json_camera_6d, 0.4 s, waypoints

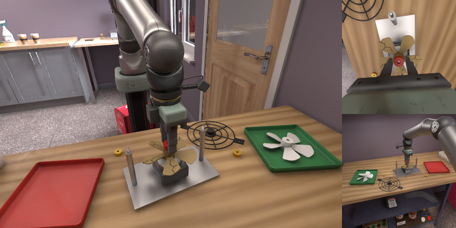R -6 74 467, 3 87 50, 38 45 -81, 36. Base. Camera 1258, -3 -86 -50
{"arm": {"position": [-0.006, 0.074, 0.467], "rotation": [0.926, -0.215, 0.311, 0.376, 0.453, -0.808], "gripper": 0.036}, "base": [0.000, 0.000, 0.000]}

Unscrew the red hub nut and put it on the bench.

{"arm": {"position": [-0.006, 0.073, 0.466], "rotation": [0.839, 0.249, -0.484, -0.543, 0.435, -0.718], "gripper": 0.036}, "base": [0.000, 0.000, 0.000]}
